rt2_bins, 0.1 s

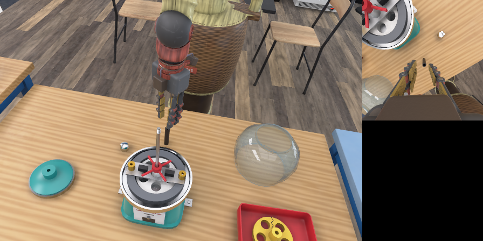R 534 6 870, 1 0 -100, -46 -89 0, 36. Base. Camera 1051 134 1422, -68 -11 -73, -26 96 9

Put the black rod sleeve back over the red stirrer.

0 126 127 122 128 128 128 185 128 128 128
